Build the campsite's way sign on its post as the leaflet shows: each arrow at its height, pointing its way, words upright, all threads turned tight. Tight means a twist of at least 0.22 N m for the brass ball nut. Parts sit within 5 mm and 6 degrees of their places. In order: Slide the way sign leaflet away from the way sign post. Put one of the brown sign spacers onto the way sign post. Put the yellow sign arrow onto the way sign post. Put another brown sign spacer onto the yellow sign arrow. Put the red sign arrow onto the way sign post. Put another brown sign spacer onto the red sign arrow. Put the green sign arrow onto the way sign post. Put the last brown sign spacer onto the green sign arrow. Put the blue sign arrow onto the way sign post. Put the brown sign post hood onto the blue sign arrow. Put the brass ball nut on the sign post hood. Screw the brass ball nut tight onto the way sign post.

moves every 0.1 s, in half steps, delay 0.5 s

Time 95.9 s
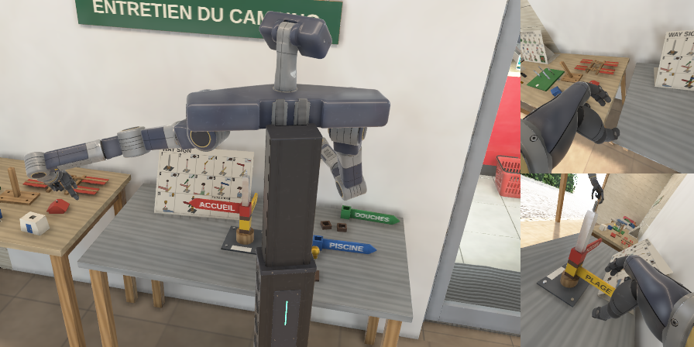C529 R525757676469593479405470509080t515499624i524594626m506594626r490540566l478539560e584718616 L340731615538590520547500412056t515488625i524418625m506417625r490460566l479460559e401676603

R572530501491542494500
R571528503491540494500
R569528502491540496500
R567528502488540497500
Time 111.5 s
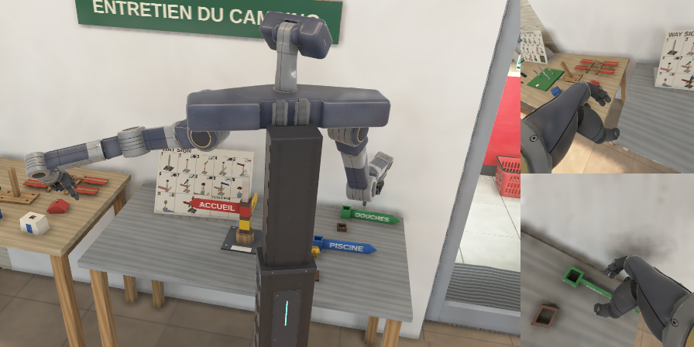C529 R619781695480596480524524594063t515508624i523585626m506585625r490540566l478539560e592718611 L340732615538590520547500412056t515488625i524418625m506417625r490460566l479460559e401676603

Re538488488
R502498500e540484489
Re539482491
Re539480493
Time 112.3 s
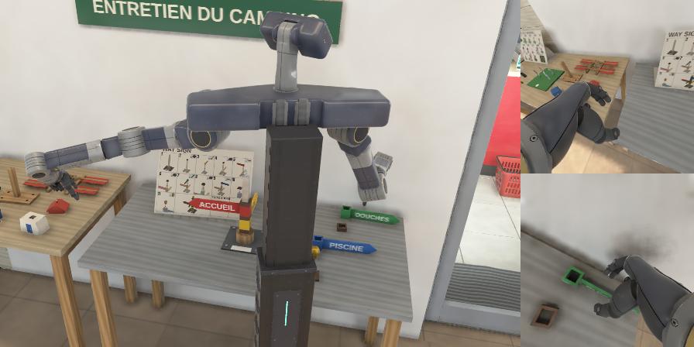C529 R619781696481596480524524594063t515508624i523585626m506585625r490540566l478539560e602715607 L340732615538590520547500412056t515488625i524418625m506417625r490460566l479460559e401676603

Re540464503
Re537462507
Re536460511
R500500498e534458512
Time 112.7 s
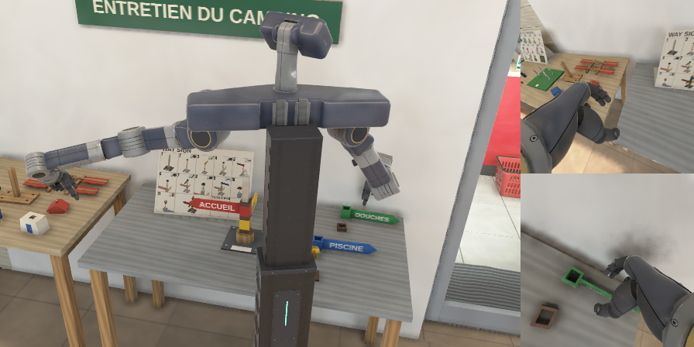C529 R619781696481596480524524594063t515508624i523585626m506585625r490540566l478539560e611710606 L340732615538590520547500412056t515488625i524418625m506417625r490460566l479460559e401676603

Re531458516
R500498498e528454519
Re525454523
Re521454526
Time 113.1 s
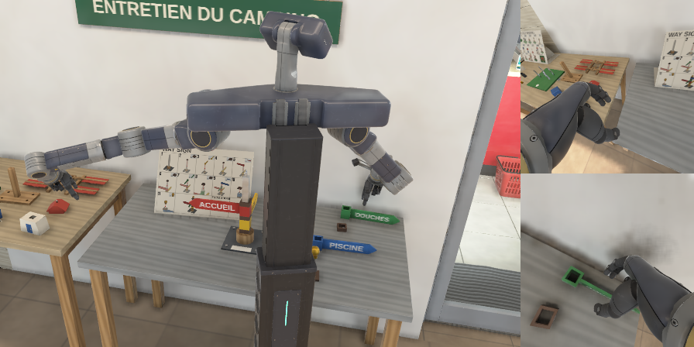C529 R619781696481596480524524594063t515508624i523585626m506585625r490540566l478539560e619703606 L340731615538590520547500412056t515488625i524418625m506417625r490460566l479460559e401676603

Re516454528
Re513454532
Re509456533
hold
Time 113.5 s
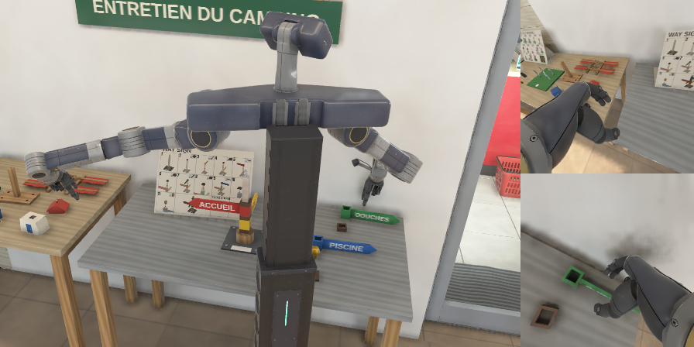C529 R619782695481596480524524594063t515508624i523585626m506585625r490540566l478539560e626693609 L340731615538590520547500412056t515488625i524418625m506417625r490460566l479460559e401676603

Re500488510
hold
hold
hold
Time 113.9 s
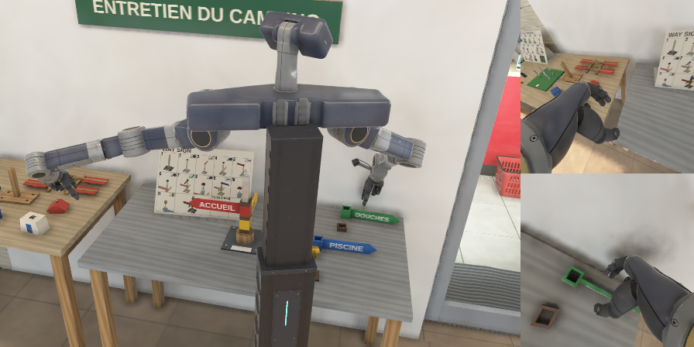C529 R619782696481596480524524594063t515508624i523585626m506585625r490540566l478539560e630683615 L340731615538590520547500412056t515488625i524418625m506417625r490460566l479460559e401676603

R500514498t500505500i500497500m500495500
R500530498
R499544498t500505500i500497500m500495500
R500552500t500505500i500496500m500495500
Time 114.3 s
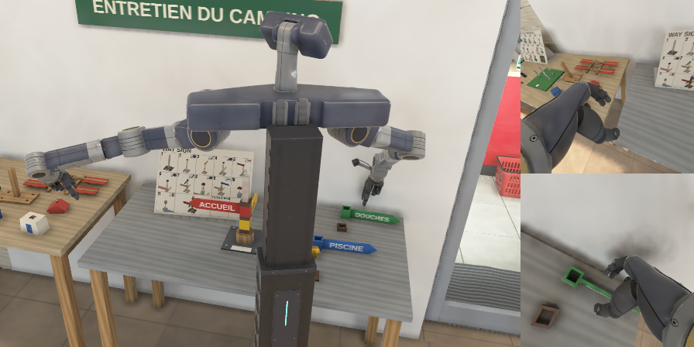C529 R619781696480596480524524594063t515508624i523585626m506585625r490540566l478539560e631679618 L340731615538590520547500412056t515488625i524418625m506417625r490460566l479460559e401676603

R500550500i500496500m500495500
R500540498t500504500i500495500m500495500
R501524496t500504500i500495500m500495500
R501512496t500504500i500494500m500495500
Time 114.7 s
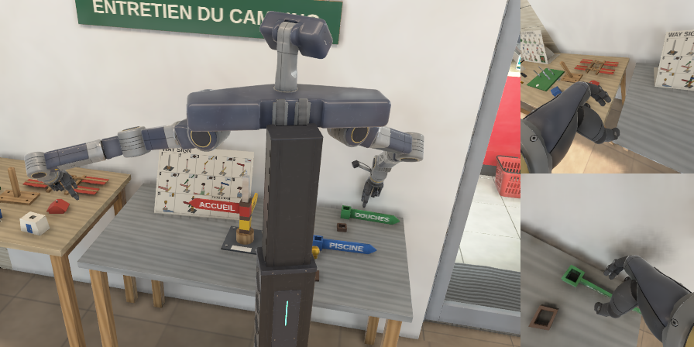C529 R619785695480596480524524594057t515511624i523583626m506582625r490540566l478539560e629682619 L340731615538590520547500412056t515488625i524418625m506417625r490460566l479460559e401676603

R500506498t500504500i500494500m500495500
Rt500504500i500493499m500495500
Rt500504500i500493500m500495500
Rt500504500i500494500m500495500
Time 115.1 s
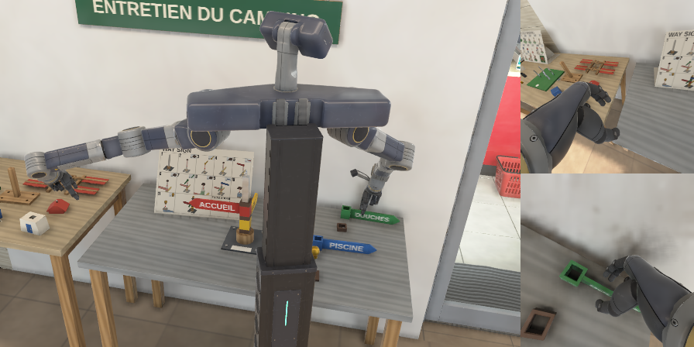C529 R619795696480596480524524594047t515516624i523579626m506576625r490540566l478539560e623691620 L340731615538590520547500412056t515488625i524418625m506417625r490460566l479460559e401676603

R502498499t500504500i500495500m500495500
Rt500504500i500494500m500495500
Rt500504500i500494500m500495500
Rt500505500i500495500m500495500
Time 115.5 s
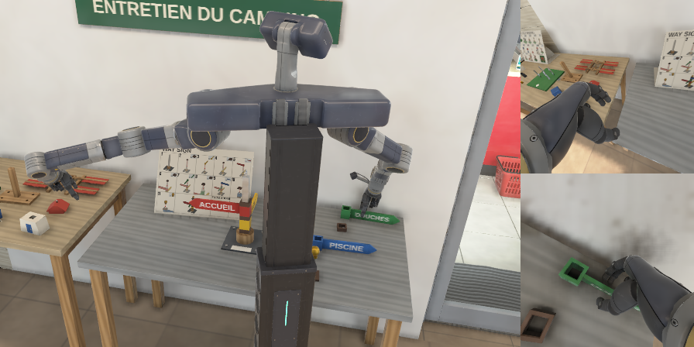C529 R619797695480596480524524594036t515520624i523571626m506570625r490540566l478539560e622692620 L340731615538590520547500412056t515488625i524418625m506417625r490460566l479460559e401676603

Rt500505500i500494500m500495500
Rt500505500i500494500m500495500
Rt500505500i500494500m500495500
Rt500505500i500493500m500495500
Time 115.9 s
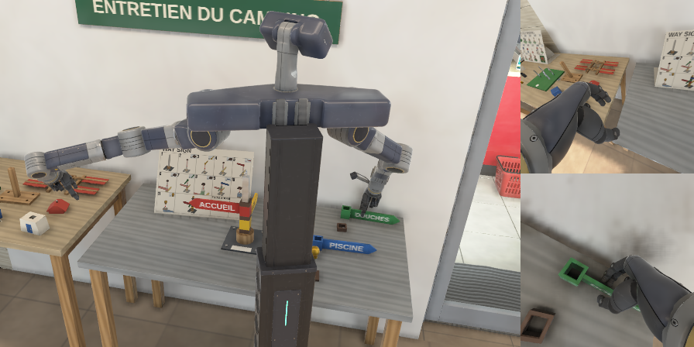C529 R619797695481596480524524594025t515525624i523564626m506564625r490540566l478539560e622692620 L340731615538590520547500412056t515488625i524418625m506417625r490460566l479460559e401676603

Rt500505500m500495500
Rt500502500i500497499m500499500
Rt500508497i499496497m500497498r500500499l501500499
Rt501514495i498494497m499495497r500500497l501500497
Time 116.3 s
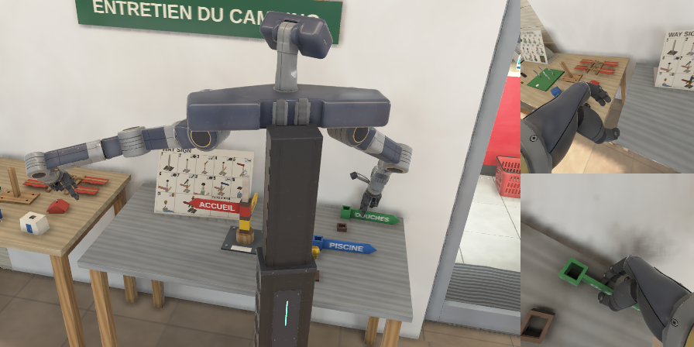C529 R619797695480596480524524594013t515530624i524557626m506558625r490540566l478539560e622692620 L340731615538590520547500412056t515488625i524418625m506417625r490460566l479460559e401676603

Rt502518493i498493496m499494496
Rt502516495r500500497
Rt502516495i498491497m500493497r500500497l501500498
Rl501500498
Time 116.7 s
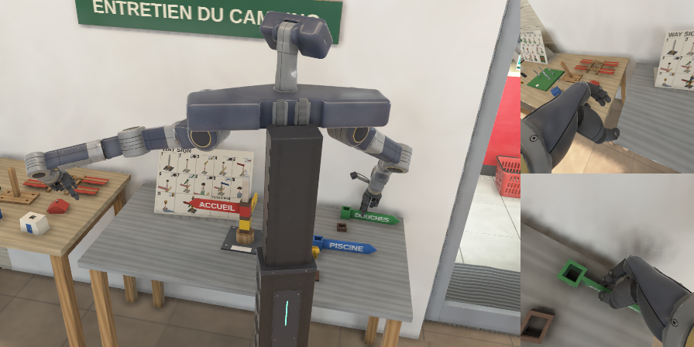C529 R619797696480596480524524594006t515532625i524553626m507554626r490540566l478539560e622692620 L340731615538590520547500412056t515488625i524418625m506417625r490460566l479460559e401676603

R500498498r500500497l500500498
R499498498i497490496r500500497l500500498
hold
Rr500501498l500501498
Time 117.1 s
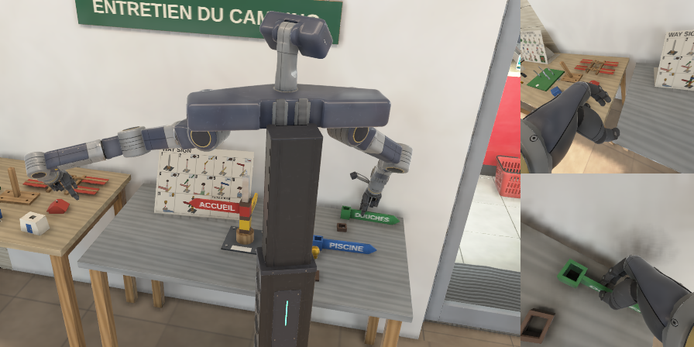C529 R619797695481596480524524594004t515535624i524553626m506554625r490540563l479539557e622692620 L340731615538590520547500412056t515488625i524418625m506417625r490460566l479460559e401676603

hold
hold
R500486498500498500500r499501499l500501499
R500468498500496500500e520472501
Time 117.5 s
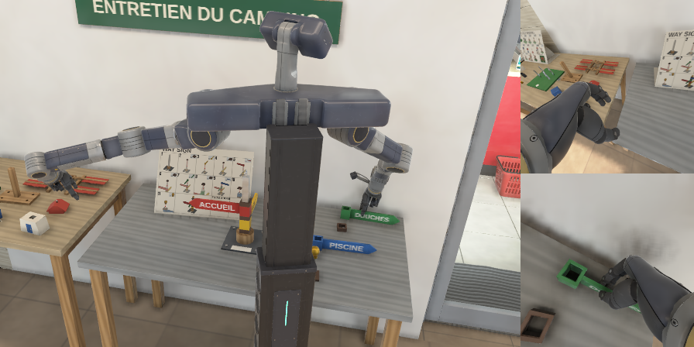C529 R619797695480596480524524594004t515534624i524553626m507553625r490540560l479539554e622692620 L340731615538590520547500412056t515488625i524418625m506417625r490460566l479460559e401676603

R500438498500492500500e538450495
R496416493500486500500r500501499l500501499e547438483
R485414478500472500500e544444469
R472426461500458502500e536458461
R461452448500446502500r500502499e526478461
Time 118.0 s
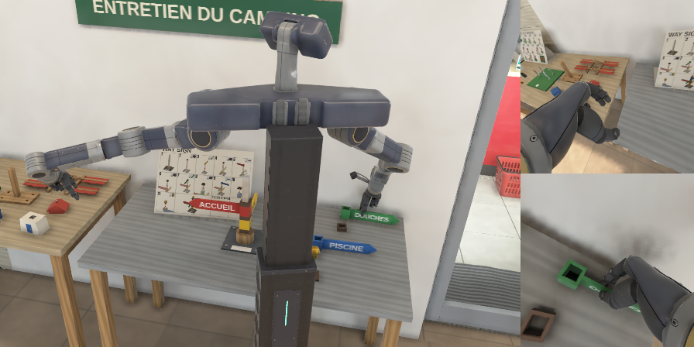C529 R619796695481596480523524594003t515535624i523553626m507554625r490541558l479541552e623692620 L340731615538590520547500412056t515488625i524418625m506417625r490460566l479460559e401676603

R454472442500438500500
R451482439500436500500
R451482437500436502500
R451484437500438502500e506500477
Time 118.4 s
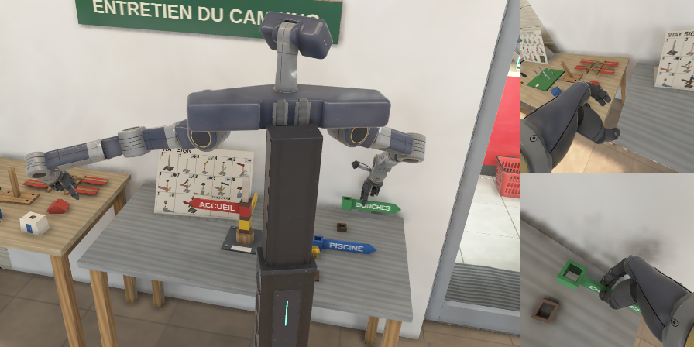C529 R618781693484596478512524596003t515535624i523553626m507554625r490542556l478542551e632680616 L340731615538590520547500412056t515488625i524418625m506417625r490460566l479460559e401676603

R453482439500438502500e505494487
R454482444498436500500e505490497
R455482446498436500500e503492503
R456480452500438502500e500494508
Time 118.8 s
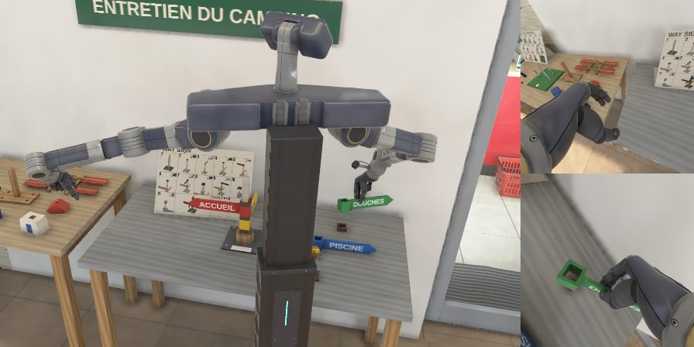C529 R609773681495596474470524592003t515535624i523553626m507554625r490543556l478542551e637677607 L340731615538590520547500412056t515488625i524418625m506417625r490460566l479460559e401676603

R457478457500438502500e500488516
R457476463500438500500
R459476465498438500500
R460476470498438500500
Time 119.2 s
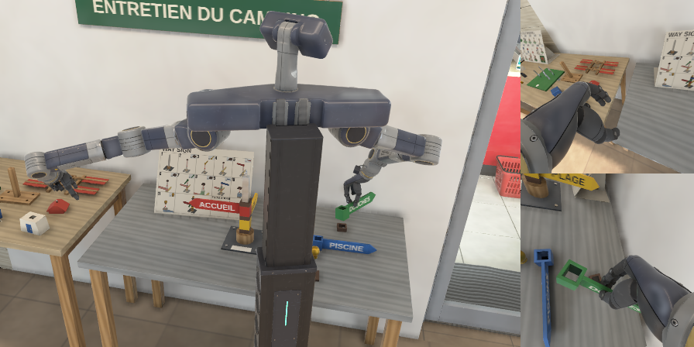C529 R599769668508596474431524568003t515535624i523553626m507554625r490543556l478542551e638675603 L340732615538590520547500412056t515488625i524418625m506417625r490460566l479460559e401676603

R461476472500438500500e490486541
R462476470500438500500e489480545
R462476470500438500500e487482544
R462474470500438500500e483486547
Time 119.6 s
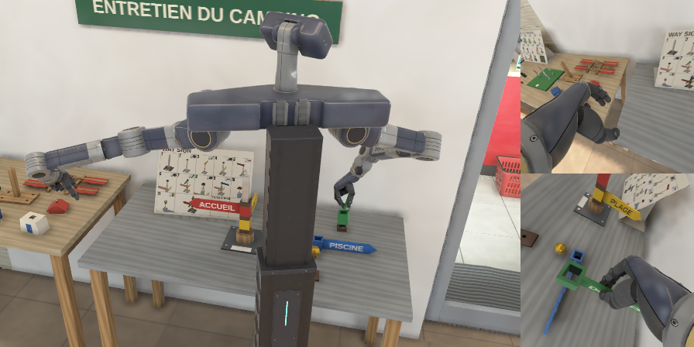C529 R590765659519596480407524528003t515535624i523553626m507554625r490543556l478542551e638673606 L340732615538590520547500412056t515488625i524418625m506417625r490460566l479460559e401676603

R462474470498438501500e480486549
R462476470498438500500e478486550
R462474470500438500500e473486551
R462472470500436500500e471482553
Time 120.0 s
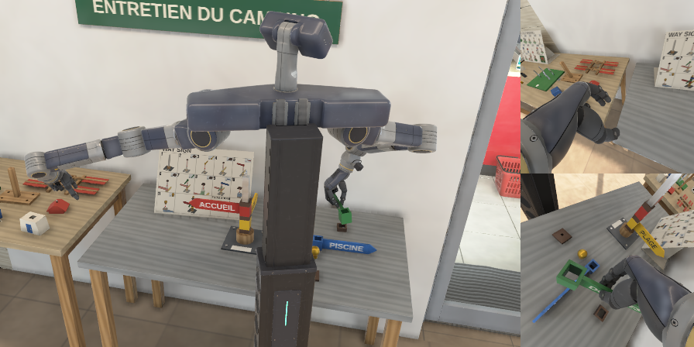C529 R581760653526596491405525483003t515535624i523553626m507554625r490543556l478542551e637670614 L340731615538590520547500412056t515488625i524418625m506417625r490460566l479460559e401676603

R459468472500438500500e464484555
R451462472500438500500e457482560
R447454473500438500500e448484562
R441446473500438500500e435480567
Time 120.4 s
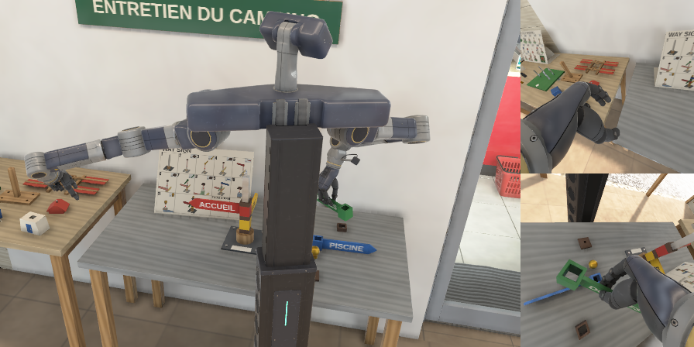C529 R573755647528596504423524441003t515535624i523553626m507554625r490543556l478542551e633666624 L340732615538590520547500412056t515488625i524418625m506417625r490460566l479460559e401676603

R434438474500438500500e428476567
R428430475500438500500e412476567
R424426474498438500500e400472565
R422424473498438500500e394470557
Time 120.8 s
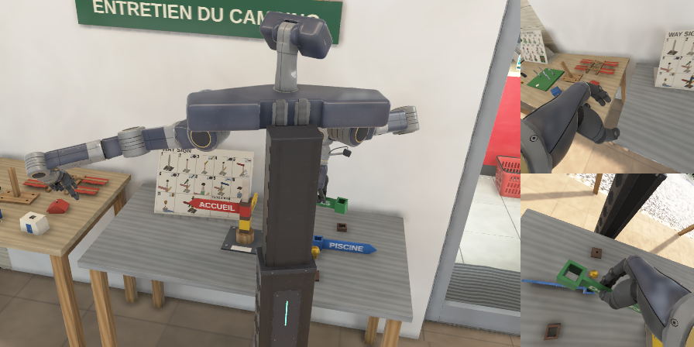C529 R563748642523596517460525412003t515535624i523553626m507554625r490543556l478542551e625662636 L340731615538590520547500412056t515488625i524418625m506417625r490460566l479460559e401676603

R422424475500438500500e388466547
R421428479500438500500e382468536 Le498502500
R420434481500438500500e381470523 Le500504500
R421446485500440500500e386474512
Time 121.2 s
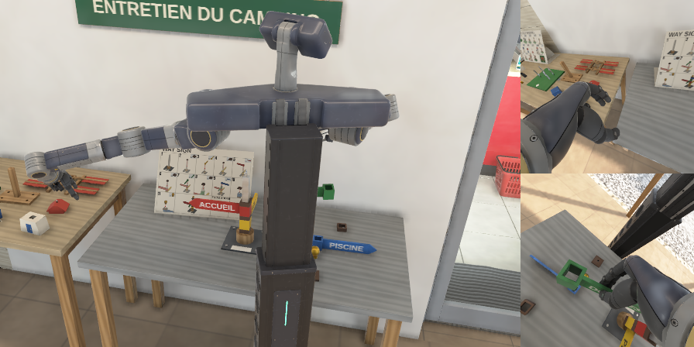C529 R548734637513596525505525403003t515535624i523553626m507554625r490543556l478542551e609657650 L340732615538590520547500412056t515488625i524418625m506417625r490460566l479460559e401676603

R422458490500442500500t503515495i498491497m499492496e391462501 Le500500500
R423472496500446500500e399454492
R424482498502448500500e405450483
R430492500501452502500e417462478
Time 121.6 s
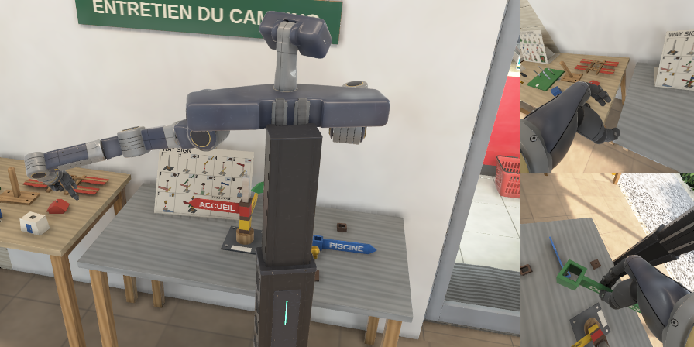C529 R530718632500596528549524416003t515535624i523553626m507554625r490543556l478542551e584650660 L340732615538590520547500412056t515488625i524418625m506417625r490460566l479460559e401676603

R436496503500456502500e431480479
R450504504500464500500
R465510502500474500500
R481512502501486502500
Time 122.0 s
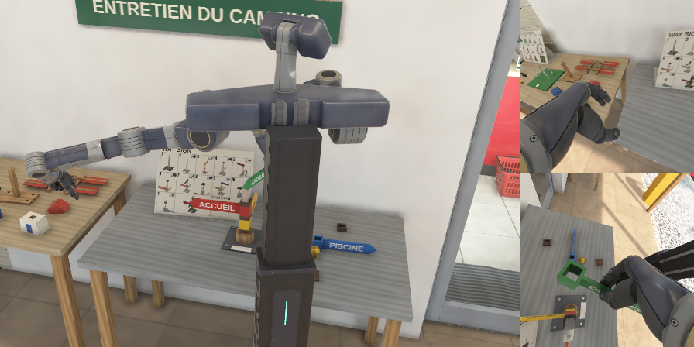C529 R511708630489596525580524445003t515535624i524553626m507554625r490543556l478542551e560642661 L340731615538590520547500412056t515488625i524418625m506417625r490460566l479460559e401676603

R494514501501494502500
R500508498
hold
hold
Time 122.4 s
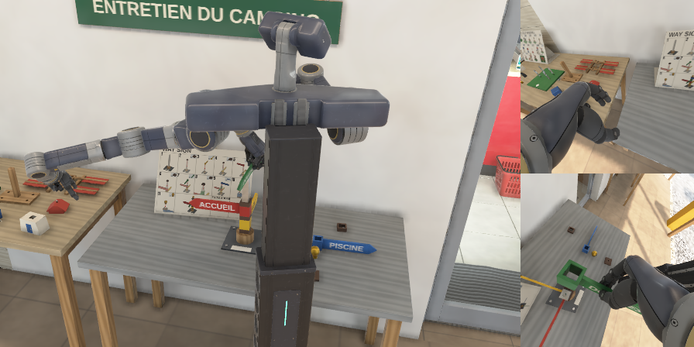C529 R496708630481596520594523474003t516535624i524553626m507553625r490543556l478542551e545637657 L340732614538590520547500412056t515488625i524418625m506417625r490460566l479460559e401676603

hold
hold
hold
R505498497
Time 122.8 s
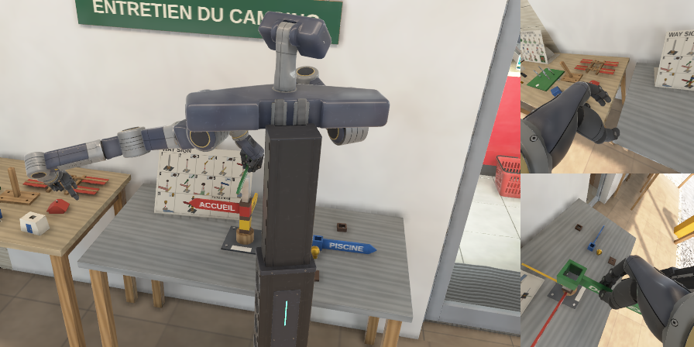C529 R493711631479596518595524481003t516535624i524553626m507553625r490543556l478542551e542639656 L340732615538590520547500412056t515488625i524418625m506417625r490460566l479460559e402676603

hold
hold
hold
hold
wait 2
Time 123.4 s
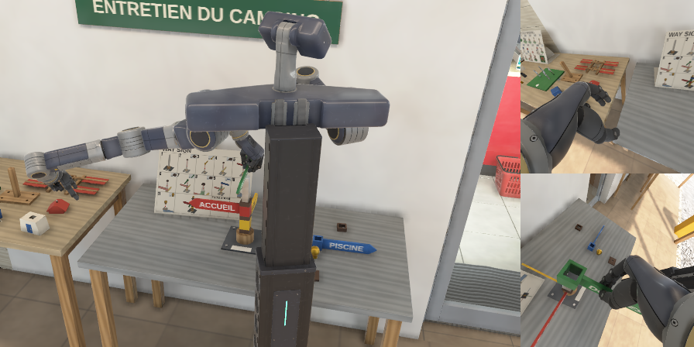C529 R493711630479596519595524481003t516535624i524553626m507553625r490543556l478542551e542639656 L340732615538590520547500412056t515488625i524418625m506417625r490460566l479460559e401676603

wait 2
R502500499499500496500
R502502499496500489500
R502502499497502487500e478496491
R501502496496502489500e478488489
R500500498498502489500
R502500499498500489500e478492489
R504502499496500489500
R502500499496502489500
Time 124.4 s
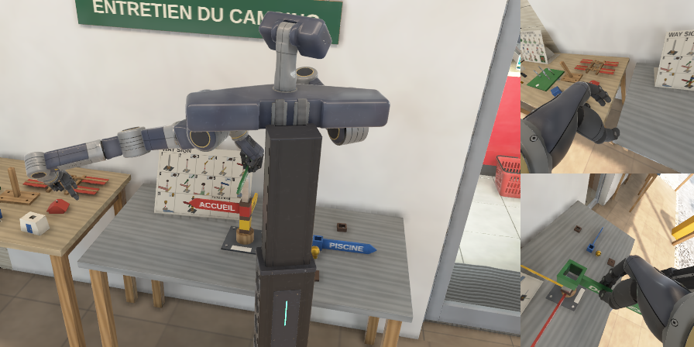C529 R494711631483597518596520481003t516535624i524553626m507553625r490543556l478542551e541640656 L340732615538590520547500412056t515488625i524418625m506417625r490460566l479460559e401676603

hold
R502500499500500498500
hold
R503498497
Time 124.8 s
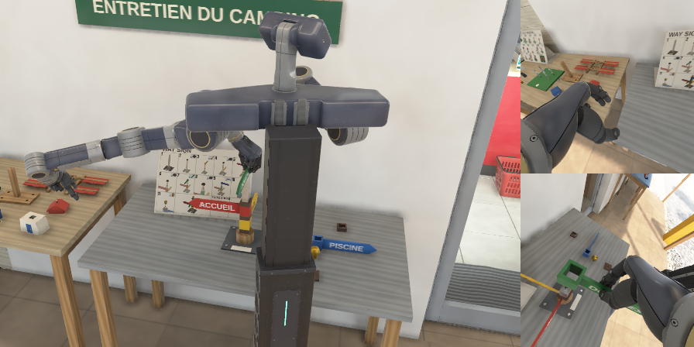C529 R494712630492598516597511479003t516535624i524553626m507553625r490543556l478542551e537638653 L340732615538590520547500412056t515488625i524418625m506417625r490460566l479460559e401676603

hold
hold
R502498499
hold
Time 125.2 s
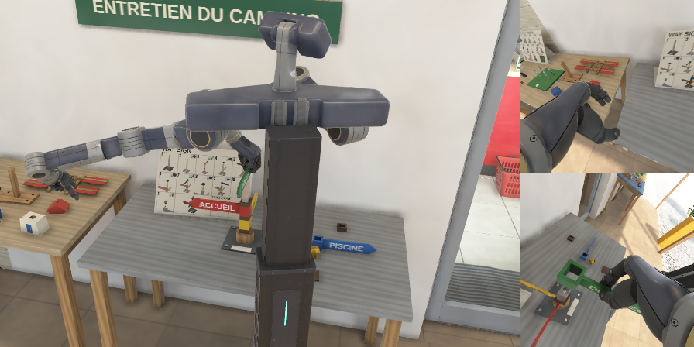C529 R494712631497599514597506478003t516535624i524553626m507553625r490543556l478542551e535639652 L340732615538590520547500412056t515488625i524418625m506417625r490460566l479460559e402676603

hold
R489500502
R478502505498500500500
R476506507
R481510504
R489518502e485508492
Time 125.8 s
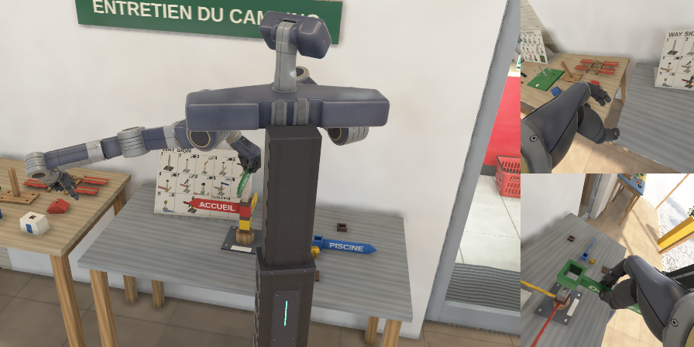C529 R494712630497599514597506478003t516535624i524553626m507553625r490543556l478542551e534639652 L340732615538590520547500412056t515488625i524418625m506417625r490460566l479460559e402676603

R498522500500500502500e491508496
R503524497e496514499
R505524497e494516499
R502522499e496514499
